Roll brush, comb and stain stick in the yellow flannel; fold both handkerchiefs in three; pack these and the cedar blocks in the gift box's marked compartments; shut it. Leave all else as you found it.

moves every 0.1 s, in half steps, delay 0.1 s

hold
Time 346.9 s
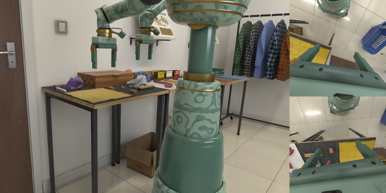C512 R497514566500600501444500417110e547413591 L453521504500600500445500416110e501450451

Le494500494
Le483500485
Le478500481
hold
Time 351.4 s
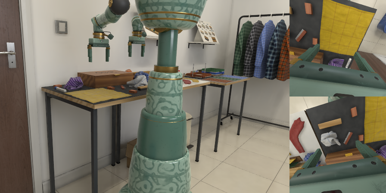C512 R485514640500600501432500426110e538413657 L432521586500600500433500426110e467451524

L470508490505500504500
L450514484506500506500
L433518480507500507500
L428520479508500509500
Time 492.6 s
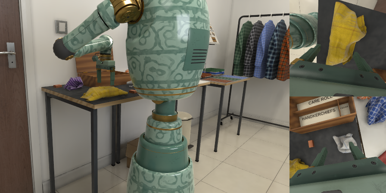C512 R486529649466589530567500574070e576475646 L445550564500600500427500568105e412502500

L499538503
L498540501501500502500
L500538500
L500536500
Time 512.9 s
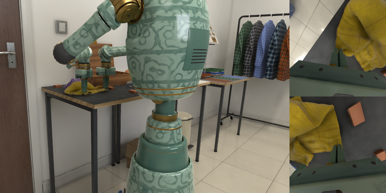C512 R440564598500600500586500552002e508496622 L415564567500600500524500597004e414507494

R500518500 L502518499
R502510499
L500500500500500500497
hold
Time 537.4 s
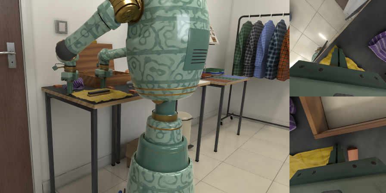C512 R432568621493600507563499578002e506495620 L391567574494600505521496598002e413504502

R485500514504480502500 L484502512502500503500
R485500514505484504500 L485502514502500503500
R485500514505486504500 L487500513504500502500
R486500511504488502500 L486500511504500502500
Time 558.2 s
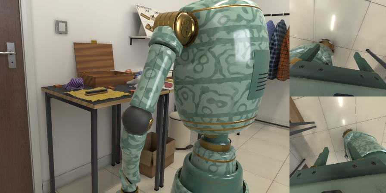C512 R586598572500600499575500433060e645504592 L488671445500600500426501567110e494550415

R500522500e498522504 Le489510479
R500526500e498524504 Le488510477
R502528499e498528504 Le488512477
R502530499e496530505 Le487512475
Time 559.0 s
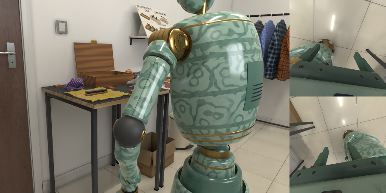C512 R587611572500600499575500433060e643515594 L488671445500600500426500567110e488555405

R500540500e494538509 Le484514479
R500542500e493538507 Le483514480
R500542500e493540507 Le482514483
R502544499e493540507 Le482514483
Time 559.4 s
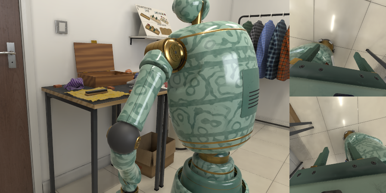C512 R586621572500600500575500433060e642524596 L488671445500600500426500567110e485559400

R502544499e492540510 Le482514486
R500542500e492540510 Le482512486
R500544500e491540508 Le481512488
R500542500e491538508 Le482512490
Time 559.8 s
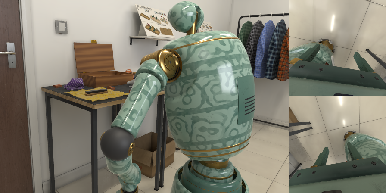C512 R587631571500600499575500433060e640532597 L488671445500600500426500567110e481562397

R500540500e491538508 Le480512491
R500540500e492538510 L500500500e479512492
R500540500e490536511 Le477512493
R500536500e490534511 Le478510495
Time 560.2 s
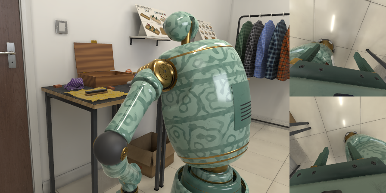C512 R587640572500600499575500433060e638541599 L488671445500600500426500567110e476565395

R500534500e490534511 Le479510497
R500534500e490532514 Le477510498
R500530500e490530514 Le477508500
R500526500e492526510 Le479506501
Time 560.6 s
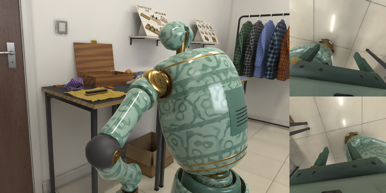C512 R586648572500600500575500433060e636548602 L488671445500600500426500567110e471567394

R501524497e494524506 Le482506502
R500522500e494522506 L500502500e485506502
R500520500e496518505 Le489506502
R500516500e497516502
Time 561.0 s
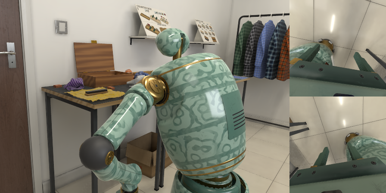C512 R586653572500600500575500433060e635554604 L488671445500600500426500567110e467568395

R502512499e497512502
R500508500
R500504500
hold
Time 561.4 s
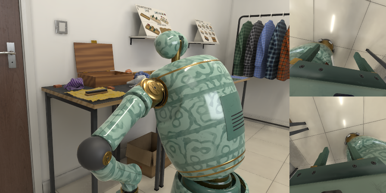C512 R586655572499600500575500433060e634556605 L488671445500600500426500567110e465569395

hold
hold
R500500500 L507506507498496497460
L513514518495492492460
L520520528490488485460
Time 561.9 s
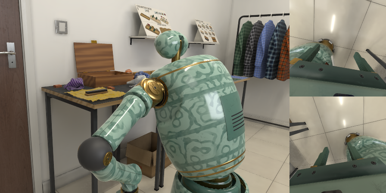C512 R586655572500600500575500433060e634556604 L488671446501600499425501566102e466570395

L527526535488484481479
L529528538487482480500
L529526538487482480500
L529524538488484481500
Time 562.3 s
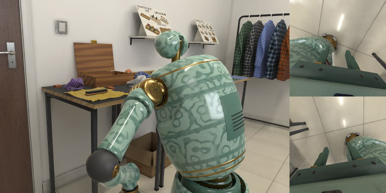C512 R586655572500600500575500433060e634556604 L493677453515599492419517557050e471582399

L529524538488484481500
L527524535487484480500
L524522530488484481500
L524524530491488486500
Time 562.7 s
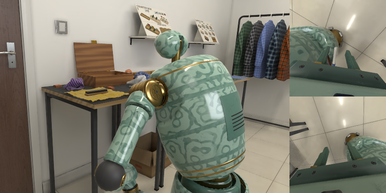C512 R586655572500600500575500433060e634556604 L500682462531594485417534544050e475594408

L524528530495492492500
L520532525
L514530519
L511524514500500500500
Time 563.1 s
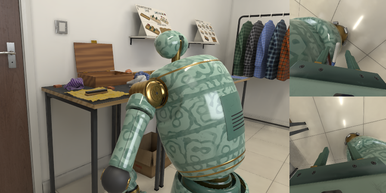C512 R586655572500600500575500433060e634556604 L504689468539591484417542537050e479601415

L508518509
hold
L501502502
hold
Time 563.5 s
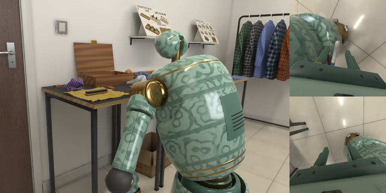C512 R586655572500600500575500433060e634556604 L506693470539591483417542537050e481604418

hold
L503506498
L507514496
L510518496
L508518495
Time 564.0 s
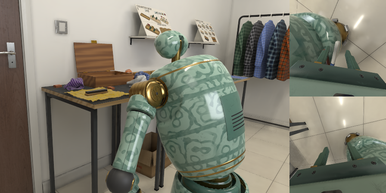C512 R586655572500600500575500433060e634556604 L507694470539591484417542537050e482605419

L508518495498502501500
L508516495
L504510500500500500500
hold
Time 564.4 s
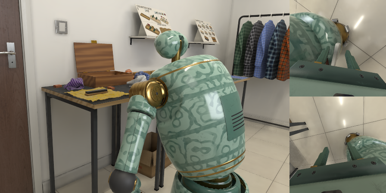C512 R586655572500600500575500433060e634556604 L509698469539591482417542537050e483606420

hold
hold
L506506498
L511514498
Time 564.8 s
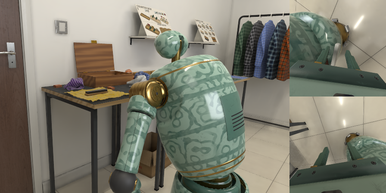C512 R586655572500600500575500433060e634556604 L509699469539591483417542537050e484606420

L513518499
L512516500
L511516498
L512516500
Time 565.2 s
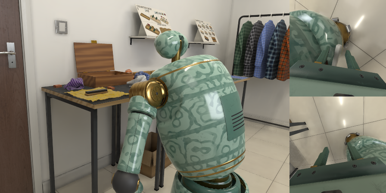C512 R586655572500600500575500433060e634556604 L512703469539591482417542537050e486608422

L507510500
hold
hold
L502498499500500500496
hold
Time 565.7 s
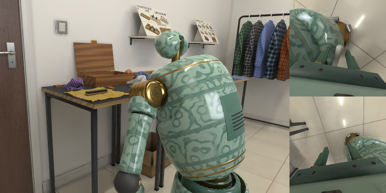C512 R586655572500600500575500433060e634556604 L513705469539591483417542537050e487609423

L500500500500500500496
hold
L500500500500500500496
hold
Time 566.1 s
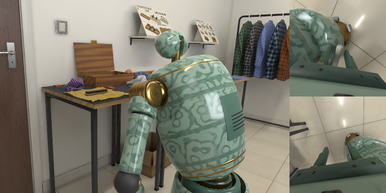C512 R586656572500600500575500433060e634556604 L513705469539591483417543537042e487609423

L500500500500500500496
hold
L500498500500500500496
hold
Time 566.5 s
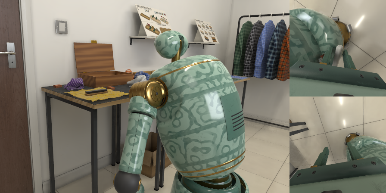C512 R586656572500600500575500433060e634556604 L513705469539590482417543537034e487609423

L500500500500500500496
hold
L500500500500500500496
hold
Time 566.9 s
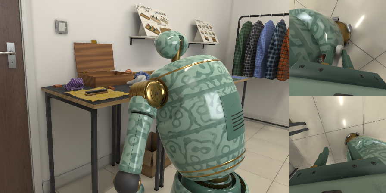C512 R586656572500600500575500433060e634556604 L513705469539590482417543537026e487609423

L499500498501500502496
hold
L499502498500500500496
hold
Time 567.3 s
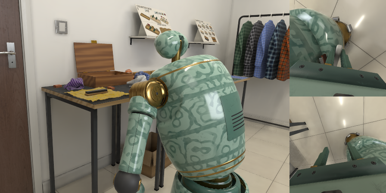C512 R586656572500600500575500433060e634556604 L513705469539591483417542537019e487608423

L499502503501500502496
hold
hold
hold
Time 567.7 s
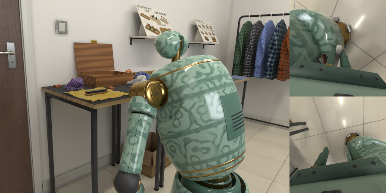C512 R586656572500600500575500433060e634556604 L513704468539591482417542537016e487608423

L499492503500500500504
L497480502
L497474502
L497472502
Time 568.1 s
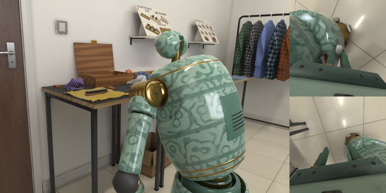C512 R586656572500600500575500433060e634556604 L512702469538591482417542537015e486608422

L498472501
L497476499
L498486501
hold
